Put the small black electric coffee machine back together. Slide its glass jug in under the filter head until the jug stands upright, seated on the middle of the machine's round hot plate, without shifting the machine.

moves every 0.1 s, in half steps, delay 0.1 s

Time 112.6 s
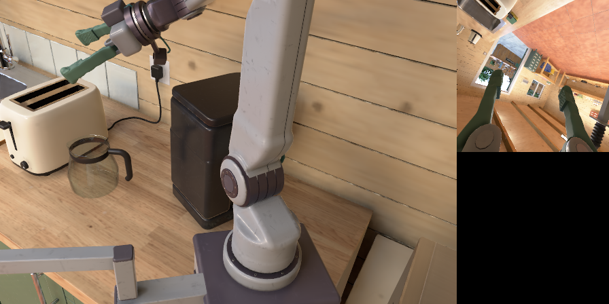C536 R438572412413549505506521402100

hold
R501510504505498496500
R502526510513496489460
R502546516522494479460
R504564522532492471460
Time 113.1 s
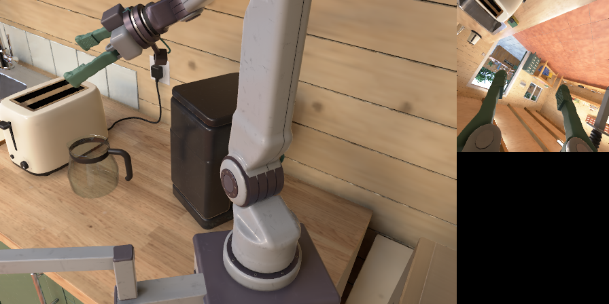C536 R438576414416553507509527404081

R506576528538490465462
R508584533543486461500
R509588535544484458500
R509590535544484456500
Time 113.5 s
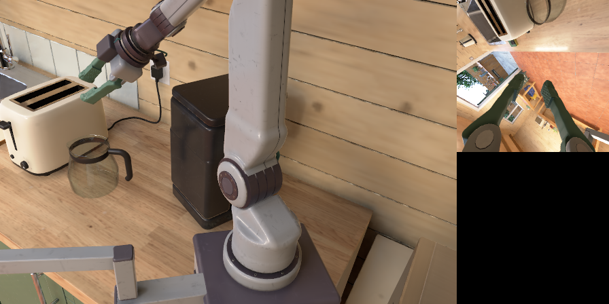C536 R440593420431570518528549418033

R509588535543484454500
R509586535543482454500
R509586535541482455500
R511586534541482455500
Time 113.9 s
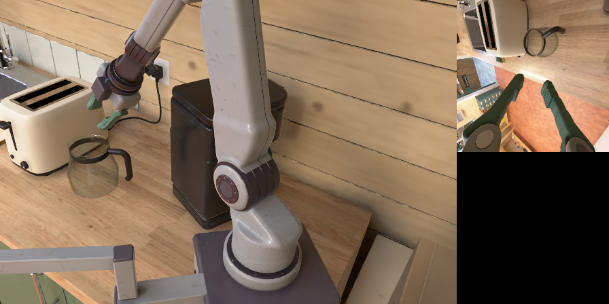C536 R441612428453581536557559442033

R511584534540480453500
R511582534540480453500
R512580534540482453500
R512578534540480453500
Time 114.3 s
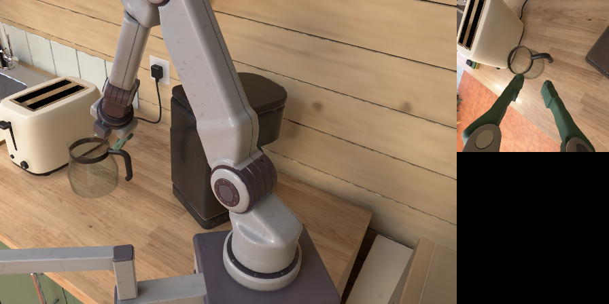C536 R443631436474579555583548470033

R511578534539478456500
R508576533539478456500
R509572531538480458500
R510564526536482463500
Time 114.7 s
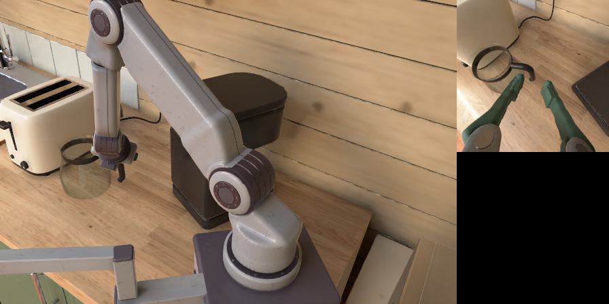C536 R446650444489563577598518499033

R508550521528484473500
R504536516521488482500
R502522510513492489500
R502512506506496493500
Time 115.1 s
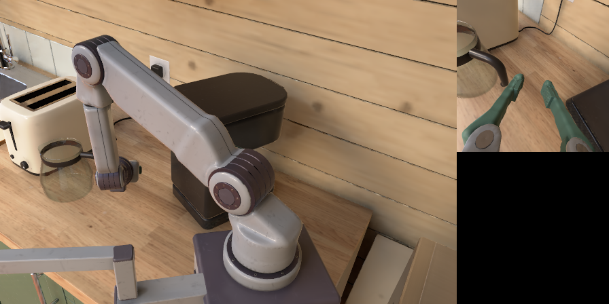C536 R446658447490552585599502510033

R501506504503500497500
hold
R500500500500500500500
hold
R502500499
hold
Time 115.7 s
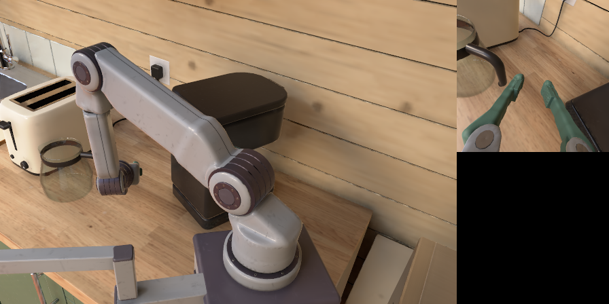C536 R447659448491550586599500511033

hold
R501498487495498498500
R503494467485496495500
R490490450479494495500
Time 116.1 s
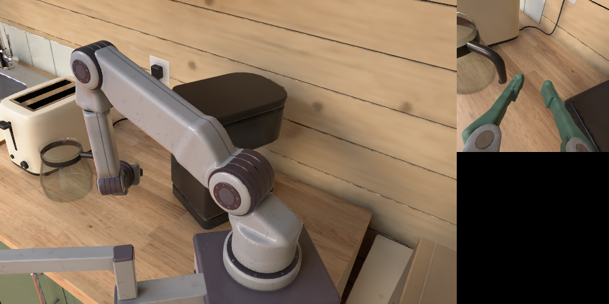C536 R447659446490553584599499512033

R470488436475492496500
R448494457487496499500
R434506501505506502500
R441512526517510505500
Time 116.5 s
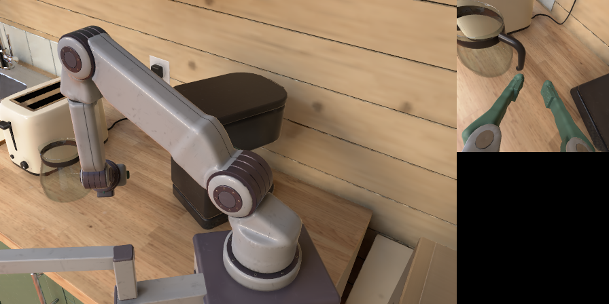C536 R439657436489562578599499515033

R461510527520508503500
R480506520518506502500
R492504512511504502500
R496502506
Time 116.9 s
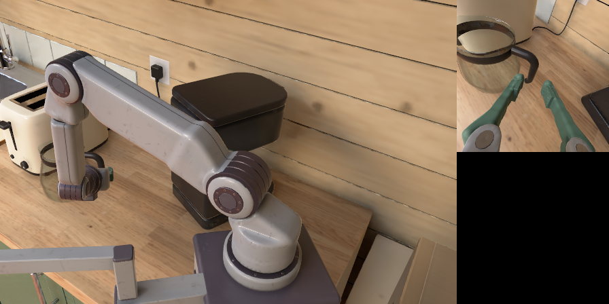C536 R432659441493551586600499508033

R499500503503500501500
hold
hold
R499502503
R498510518
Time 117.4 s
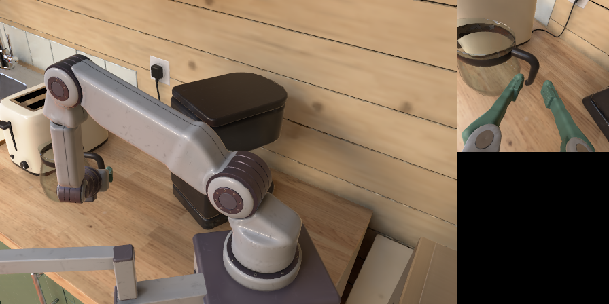C536 R431659442493550586600500508033

R498520535
R498526546
R498526548
R497522539
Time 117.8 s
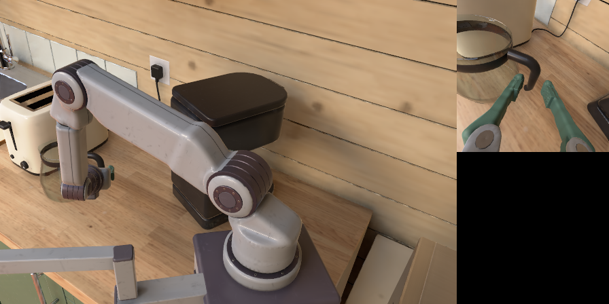C536 R431663448493550586600500508033

R499516526
R499508515
hold
hold
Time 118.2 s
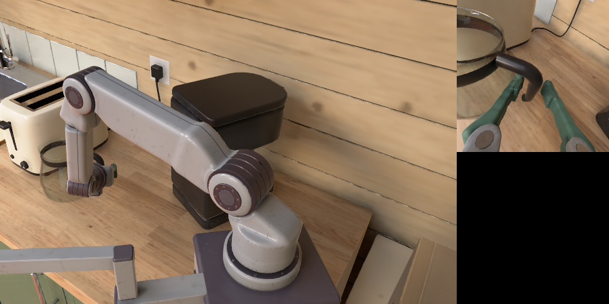C536 R430667455493550586600500508033

R499500498500498500467
hold
hold
hold
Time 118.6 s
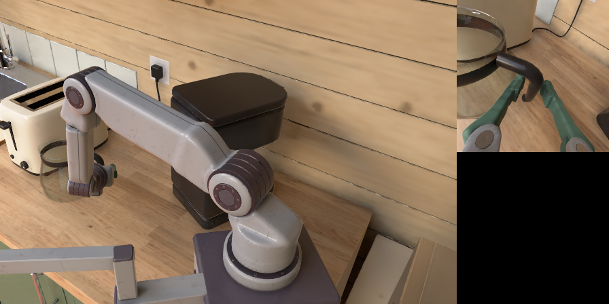C536 R430667454492550586600500509015

hold
hold
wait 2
R503490501502498506500
R506476500503494509500
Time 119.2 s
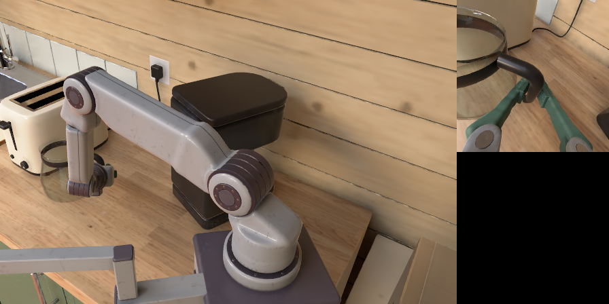C536 R430667454492550586600500509009

R509454497503488509500
R511432496503482509500
R515412494502476506500
R519404493501474504500
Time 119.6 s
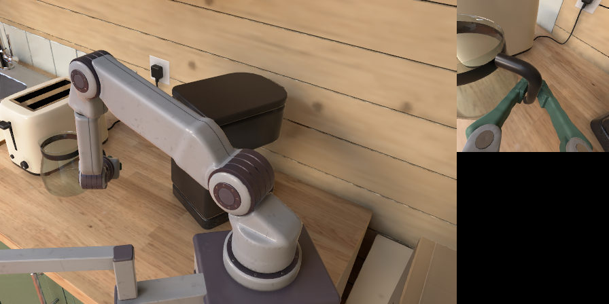C536 R432658454481547586598505518009

R518402491501474502500
R517402489503472501500
R517400489503472501500
R517400487501474502500
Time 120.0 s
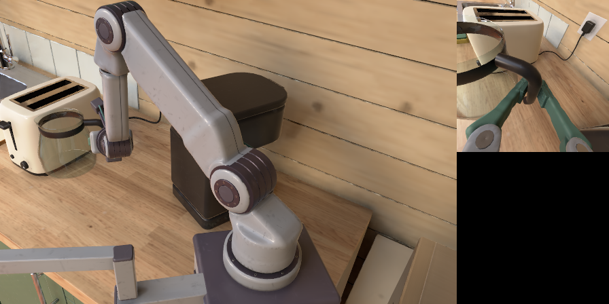C536 R436637452463547580592506539009

R519400487501474502500
R520402484501474502500
R522404484499476503500
R524408483499478503500
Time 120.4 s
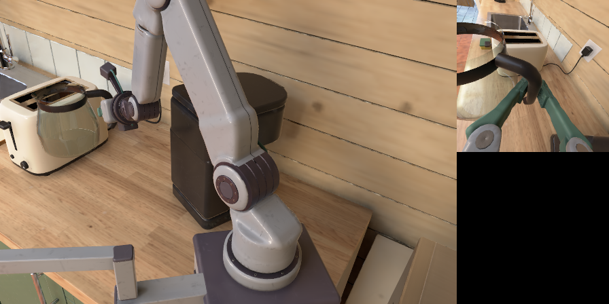C536 R440616448448547571582506556009

R526420484501480502500
R527432486501484502500
R526448488500488500500
R522462490498492501500
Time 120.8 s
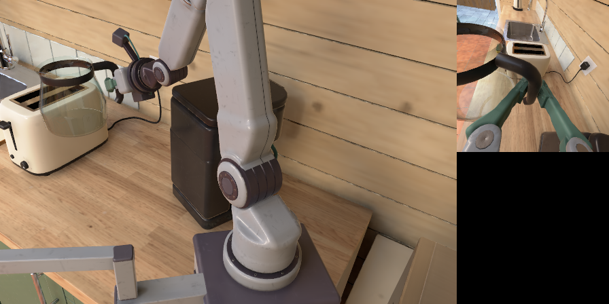C536 R446598445437546563573506568009

R515474494499496503500
R509484497499498503500
R506490498501498502500
R504494499
